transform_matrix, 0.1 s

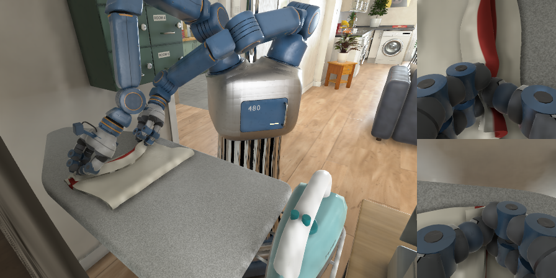R 425 -586 927, 40 -63 -66, -74 -65 18, 0, tips 0 -6 111, 16 6 113, -17 10 115. L 280 -446 928, 67 -41 -62, -68 -68 -27, 0, tips 0 8 111, 16 -6 113, -16 -11 115. Camera 958 -319 1254, -88 11 -46, 15 99 -4
right matrix: 0.544 -0.736 0.402 0.425 -0.415 -0.653 -0.633 -0.586 0.729 0.177 -0.661 0.927; gripper: 0.000; thumb: 0.000 -0.006 0.111; index: 0.016 0.006 0.113; middle: -0.017 0.010 0.115
left matrix: 0.311 -0.675 0.669 0.280 -0.602 -0.685 -0.411 -0.446 0.735 -0.275 -0.620 0.928; gripper: 0.000; thumb: 0.000 0.008 0.111; index: 0.016 -0.006 0.113; middle: -0.016 -0.011 0.115

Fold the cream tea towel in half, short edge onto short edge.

right matrix: 0.544 -0.736 0.402 0.424 -0.415 -0.653 -0.634 -0.579 0.729 0.178 -0.661 0.943; thumb: 0.000 -0.001 0.108; index: 0.016 0.004 0.112; middle: -0.016 0.003 0.111
left matrix: 0.312 -0.675 0.668 0.285 -0.602 -0.685 -0.410 -0.428 0.734 -0.274 -0.621 0.952; thumb: 0.000 0.004 0.108; index: 0.015 -0.005 0.112; middle: -0.015 -0.004 0.111
